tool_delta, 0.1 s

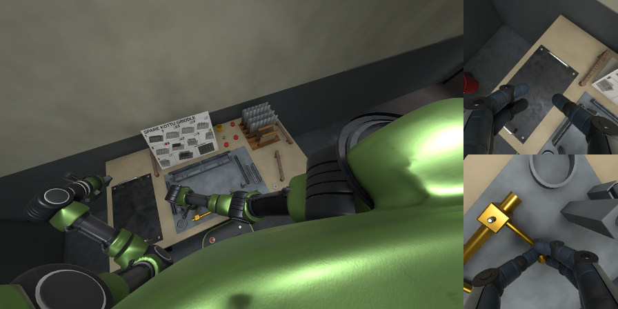R -229 957 174, -15 99 5, -95 -16 29, 0, tips 0 -10 143, 12 0 142, -12 12 146. L -555 647 186, -40 90 18, 53 7 85, 30, tips 0 24 146, 12 -23 147, -12 -23 147. Base. Camera 1003, 0 88 48, 100 0 0

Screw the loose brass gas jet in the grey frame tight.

R499504500500490566500t500510496i500499499m500486494 L500500500500500500501t500500500i500500499m500500499 B500500500
